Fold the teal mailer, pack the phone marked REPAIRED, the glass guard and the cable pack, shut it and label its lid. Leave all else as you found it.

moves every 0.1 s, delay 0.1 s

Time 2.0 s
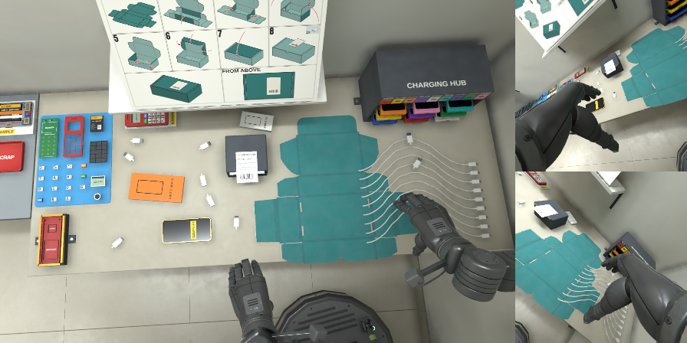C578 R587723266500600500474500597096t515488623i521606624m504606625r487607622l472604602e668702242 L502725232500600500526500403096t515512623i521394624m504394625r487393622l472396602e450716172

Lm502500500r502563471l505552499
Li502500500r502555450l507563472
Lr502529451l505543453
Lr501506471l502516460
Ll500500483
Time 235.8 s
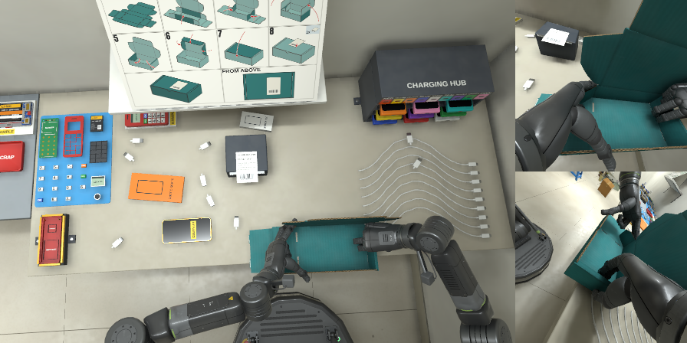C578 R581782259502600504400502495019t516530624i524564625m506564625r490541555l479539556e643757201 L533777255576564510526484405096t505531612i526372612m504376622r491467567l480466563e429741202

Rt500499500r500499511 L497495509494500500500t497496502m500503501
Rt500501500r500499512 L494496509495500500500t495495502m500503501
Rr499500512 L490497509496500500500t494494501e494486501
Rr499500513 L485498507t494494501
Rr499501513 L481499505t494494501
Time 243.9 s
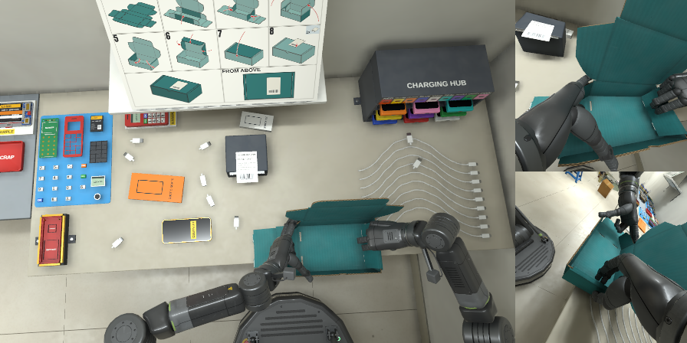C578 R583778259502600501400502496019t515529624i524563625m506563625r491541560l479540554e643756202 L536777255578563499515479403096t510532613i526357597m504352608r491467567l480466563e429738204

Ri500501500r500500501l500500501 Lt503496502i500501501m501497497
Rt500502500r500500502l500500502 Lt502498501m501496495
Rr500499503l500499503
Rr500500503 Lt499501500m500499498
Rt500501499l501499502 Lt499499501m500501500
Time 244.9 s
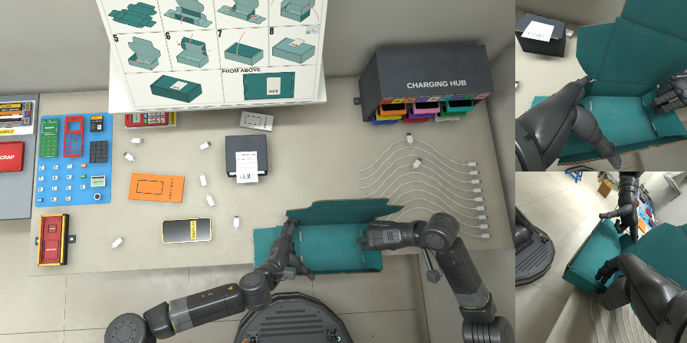C578 R583778259502600501400502496022t515527624i524565625m506564625r490541564l479539558e643756202 L536777256578563499515480403096t515530614i526359600m505353608r491467567l480466563e429738204

Li498504504m498513508
Rt501506499r500500497l501500498 Li498507506m499513507
Rt501504499i500500501m500499500r500500497l501501498 Li498506506m501513507
Rt501503499r500501498l500501498 Li499504504m502514506
Rt500502500i501501501m500501501l500501499 Lt499495503m503514506
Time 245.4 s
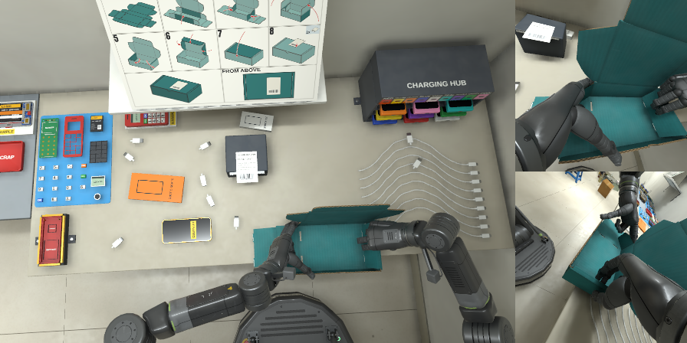C578 R583778259502600501400502496018t515530624i523563625m506563624r490541560l479540555e643756202 L536777256578563499515480403096t516528616i523366607m503371620r491467567l480466563e429738204

Rt500501500r500500501l500500501
Rr500500502 Lm501510504
Rt500502500r500500503l500499502 Lm500512504
Rt500502500l500499502 Lm500513504
Rr500500502l500499502
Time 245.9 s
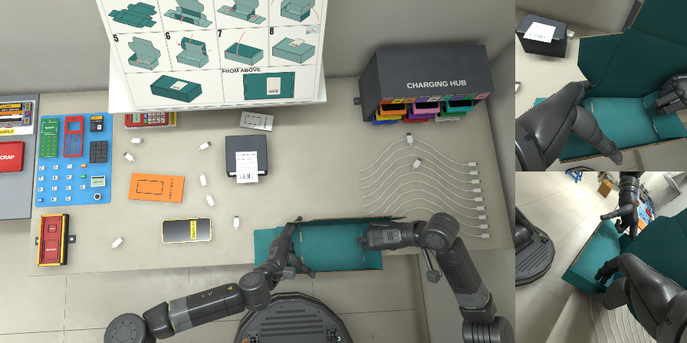C578 R583778259502600501400502496022t515527625i524564626m506564625r490541561l479540555e643756202 L536777256577563500516480403096t517527617i523368609m504376622r491467567l480466563e429738204

Rm500501500r500499502 Li500501501m501511504
Rt500504499m500500499l500500502 Lt496495502i500502502m501510504
R500500499500500499500t501514496i499495498m500496498l501500500
R501501499500499499500t502525492i498490497m499490496r499501498l501501498
R502501499t503533486i498486494m499486494r500500497
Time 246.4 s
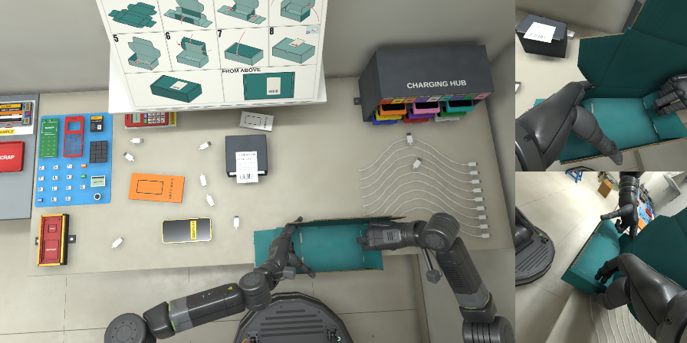C578 R583778259503600501400503496021t516528625i524564625m507564624r490540564l478539558e643755202 L536777256577563500516480403096t518527616i523370611m504378623r491467567l480466563e429738204

R501501499t503530487l501500498
R500501499t502526489i499491497m500491497r500500497l500500498
R500501499500500500500t502523490l500500498 Lt498494503
R501501499r500500497l500500498
R501502499r500501497l500501498
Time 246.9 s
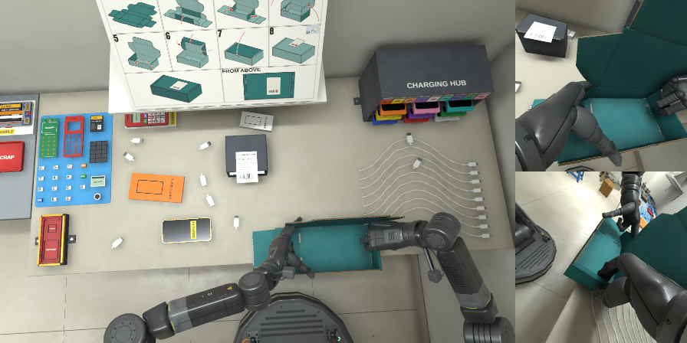C578 R584779260503600501400503495004t516538622i523557623m506557623r490541560l479540554e644755202 L536777256578563500516480403096t516528616i522370611m504379623r491467567l480466563e429738204

Rt502525489i498489496m499489495l500501498 Lt499494503
Lm499508503
hold
Rt501524489r499501499l500501499
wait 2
R500505500500500499500
R500507500500499498500
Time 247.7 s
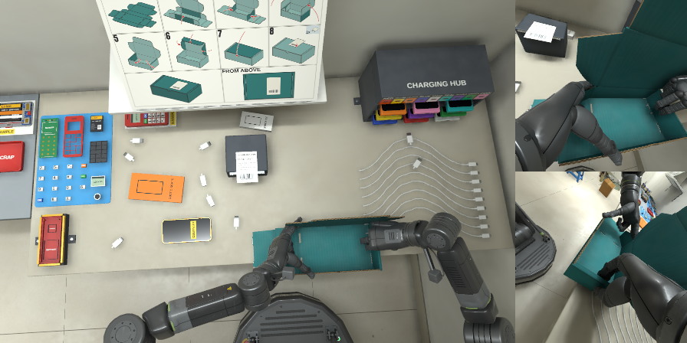C578 R585779260503600501400503495003t516538622i522557624m507557623r490542556l478542551e644755202 L536777256578563500516480403096t517527616i521370611m504379623r491467567l480466563e429738204

R500510500
R500512500
R501514500t503526488i499489496r500501499 L503500499
R501516500
R501516499
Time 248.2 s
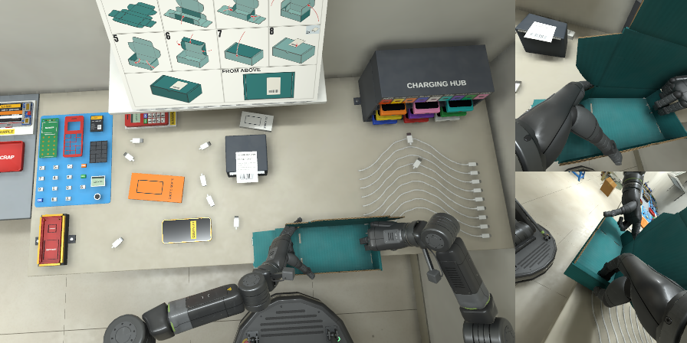C578 R584780260504600502400504494003t516538622i523556624m507556622r490543556l478542551e643755202 L536777256578563500516480403096t517527616i521370611m504378623r491467567l480466563e429738204

R501516499
R501514499
hold
hold
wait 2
Rt502524489i498490496m499491497
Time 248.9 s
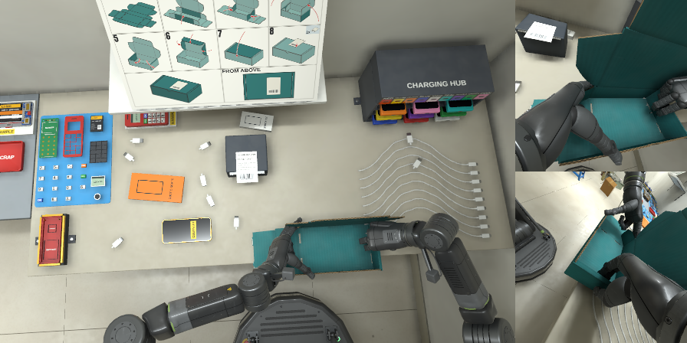C578 R584781260504600502400504494003t516538622i523556624m507556622r490543556l478542551e643756202 L536777256578563500516480403096t517527616i521370611m504378623r491467567l480466563e429739204

Rt502522491i498491497m499492498
Rt502521491i498492497
hold
R501513499t502520492m499492497
R501514499m499493497
R501515499i499493497
R501515499t502520492r500500501
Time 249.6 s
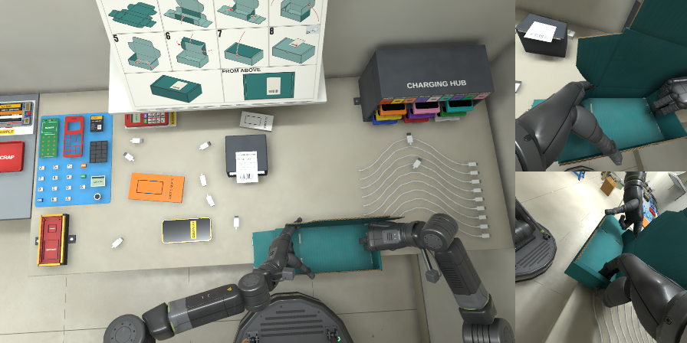C578 R584782260504600502400505494004t516537623i523556624m506556623r490543555l478542551e643756202 L536777256578563500516480403096t517527616i521370611m504378623r491467567l480466563e429739204

R502515499i499493498
hold
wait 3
R502517499
R502519499
R502520499497500499500
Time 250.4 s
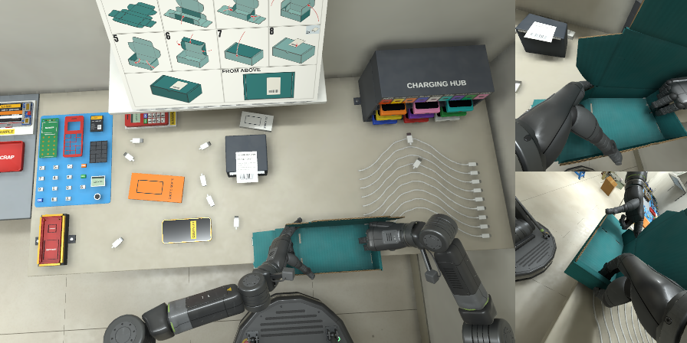C578 R584782260505600503400505494004t516537623i523556624m506556622r490543554l478542551e643756201 L536777255578563500516480403096t517527616i521370611m504378623r491467567l480466563e429739204

R502522499
R502523499
hold
R503523499
hold
R501501502500500500500 L501501502500500500500
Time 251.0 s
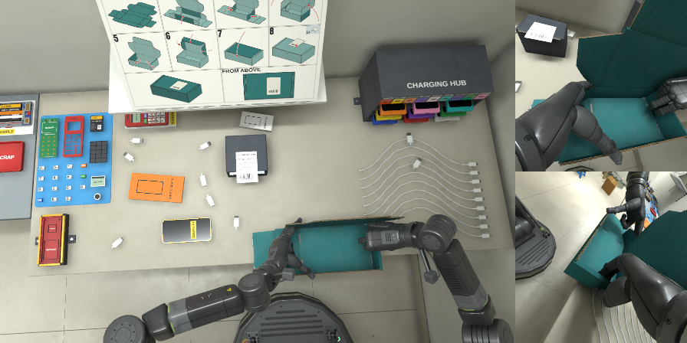C578 R584782260505600504400505493004t517536623i523555624m506555622r490543553l478542551e643756201 L536777255578563500516480403096t517527616i521370611m504378623r491467567l480466563e429738204

hold
hold
hold
hold
R500502500496501500500t501515494i499495498m500495498
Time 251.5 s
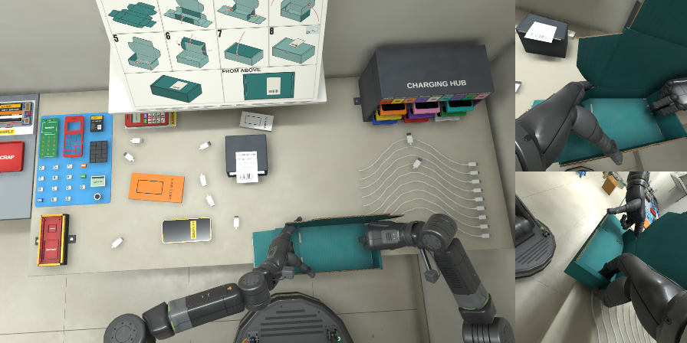C578 R584782261505600505400506493004t516537623i523556624m506556623r490543555l478542551e643756202 L536777256578563500516480403096t518527616i522371611m504379624r491467567l480466563e429739203

R500502500494501500500t500505498i500498499m500498499
R500503500494501500500t500499500i500501500m500501500
Ri500502500m500502500
R501503500t501499500i500503500m500503500
Ri500503500m500503500r500500501
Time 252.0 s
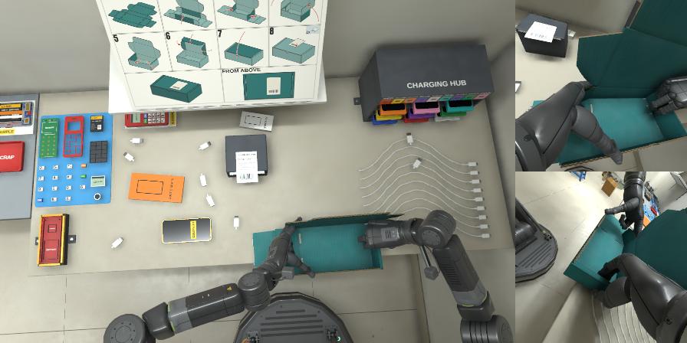C578 R584782261505600500400505494009t516533624i523557624m506557623r490543554l478542551e642756203 L536777256578563500516480403096t518527616i522370611m504379624r491467567l480466563e429739203

R501502500t500498499i500503500m500503500
R501500500i500503500
R501498499
R501496499m500501500 Lm500507502
R500495499t499498501i501504501m500504502r500497510l501497509 Li500502502m500508503
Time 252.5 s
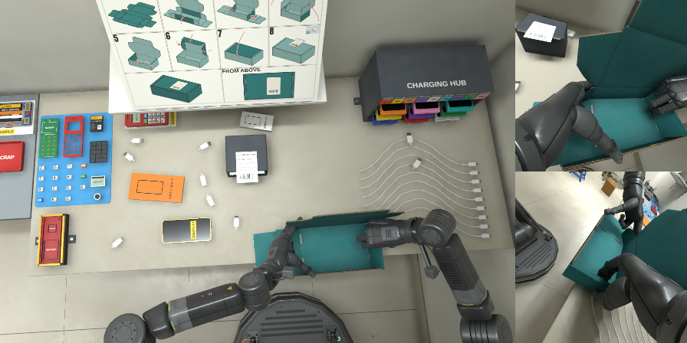C578 R584782261505600499400505494016t516530623i523562624m506561623r490543555l478542551e642756203 L536777256578563500516480403096t518526617i522371611m504381624r491467567l480466563e429739203

R500494499t499503500i501501500m500502501l501497508 L500500499m500509503
Rt500510498i500498500m500498500r500498506l501499504 Li499504503m500506502
Rt501515496i499495499m500494498r500501498l501501498
Rt501513497r500500497 Li500502501
Rt501510498r500500497l501500498 Li500503502m500502500
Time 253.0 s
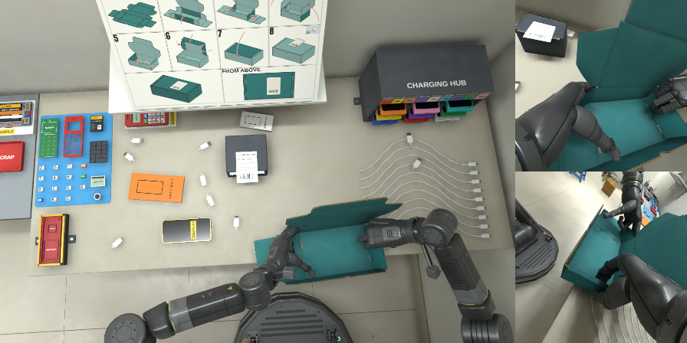C578 R584780261505600499400505494016t516532623i523562624m506563624r490541562l479540556e642755204 L536777256578563500516480403096t515522619i521374614m504390627r491467567l480466563e429739204

Rt501506499i500498500m500497500r500500497l500500498 Li500503502
Rt500502500i501500500m500499500l500500498 Li500501501
Rt500501500i500501501r500501498l500501498 L497498503m500501500
Rt500501500r500501500l500501500 L492497507i500501501
Rt500501500i500502501m499500500r500500502l500500501 L484497508
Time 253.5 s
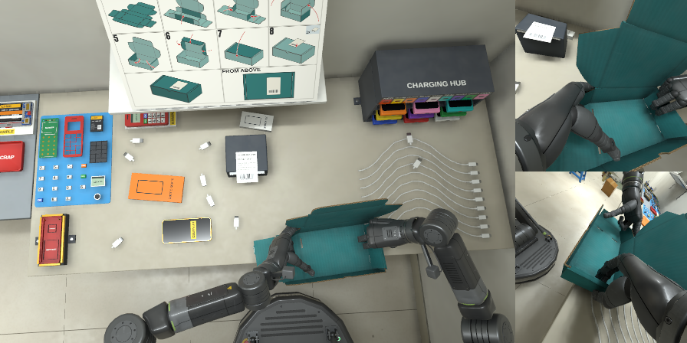C578 R584780261505600499400505494017t516531624i523563625m507563625r490541558l479540553e642755204 L535777257578563500516480403096t515522619i521377616m504391627r491467567l480466563e429739203

Rt501500500i500501500r500500503l500500502 L478497504
Rr500499503l500499503 L471497497
Rr500499503 L468496492500500501500
Rt499500500m501500500l501499502 L474494489501502507500
Rr500500502 L485492489503504514500e493479501
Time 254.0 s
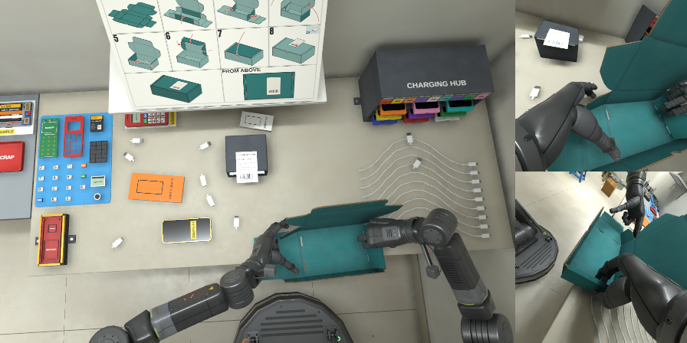C578 R584780261505600499400505494020t516529625i523564625m506564625r490540562l478540556e642755204 L523776257577564500516480403096t515522619i521378616m504391627r491467567l480466563e422734198

Rl501500501 L493491489504506518500
Rl500500501 L495491489504506520500
Rr500500501 L495491489504506520500
Ri500501500l500500501 L495491490504505519500
L497494492502503513500
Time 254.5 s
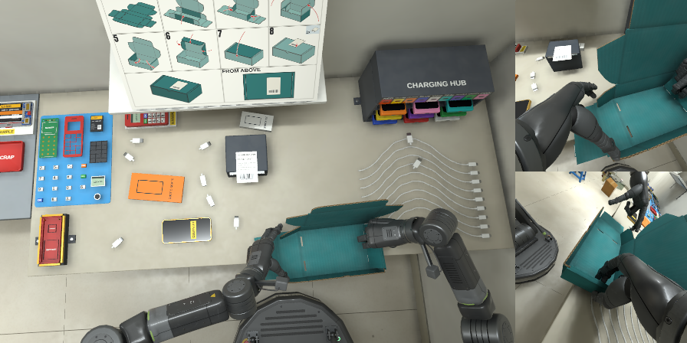C578 R584780261505600499400505494021t515529625i523564625m507565625r490541564l479539558e642755204 L519773252555584499512491401096t515522619i521378616m504391627r491467567l480466563e421725200

L499497496501502506500
hold
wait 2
Li500501500
Rr500500501 Lt500498501i501504502m500501500
Lt500495503i502509505m501501500r500498500l501499499
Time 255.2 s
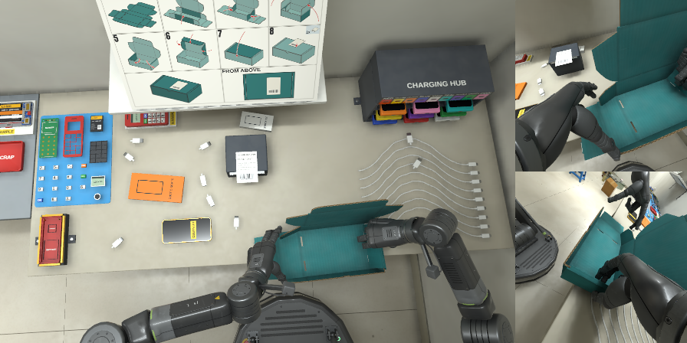C578 R584780261505600499400505494021t515529625i523565625m507565625r490541564l479539558e642755204 L518772251548588499510493401096t515522619i521379617m504391627r491467567l480466563e422723202

Lt500492504i503514507m502502499r500497502l500498500
Lt500492503i502511505m502502498r500495500l500497499
Li501508503r500497501l499496497
Ll499497498
Li500502501r499498500l499498499
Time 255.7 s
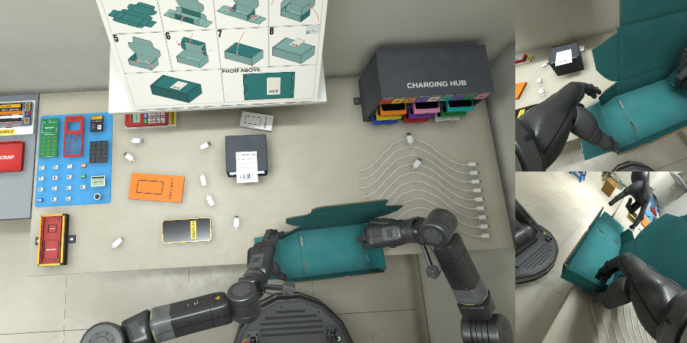C578 R584780261505600499400505494021t515529625i523565625m507565625r491541565l479539559e642755204 L518772251548588499510493401096t516512623i524394624m506394625r491462567l480463560e422723202

Li500502501r499497499
Li500501501
Li500499500r500499499
hold
hold
L506499499501502503500t499490502i500503501m500504500
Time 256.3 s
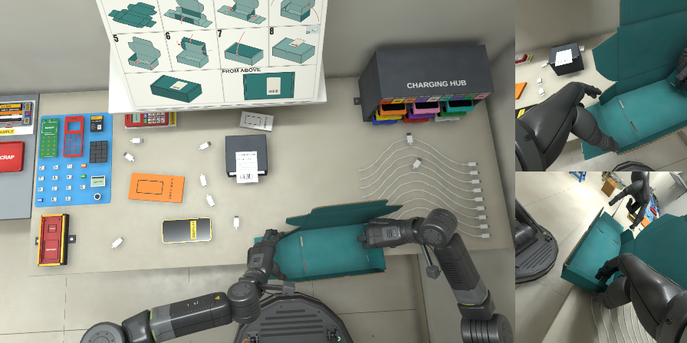C578 R584780261505600499400505494021t515529625i523565625m507565625r491541565l479539559e642755204 L518772251548588499510493401096t516512623i524394624m506394625r490460566l479461560e422723202

L512499500501504506500t499485502i500509501m500509500
L518499502501505508500t500483501i500511501m500513500
L519499503501505509500t500487500i500512500m500512500
L521499502502506509500t500489500i500511500m501513501e524492523
L522500502502507509500t500487500i500512500m501512501
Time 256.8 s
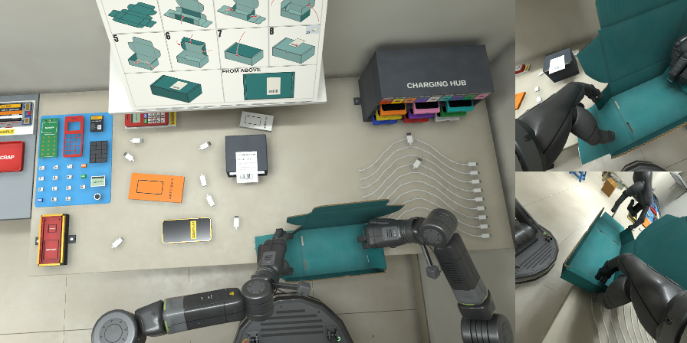C578 R584780261505600499400505494023t515527625i523565625m507565625r491541565l479539559e642755204 L524772252538593498505496400070t515494624i523408625m505409625r490460566l479461560e428722209

L524501502501508509500t500489500i500512500m501512501
L524501503501508510500t500493500i500511500m500512500
L524500503502508510500t500497500i500511500m500505500
L524500502502507510500t500498500i500505500m500505500
L524501503502507511500t500497500i500504500
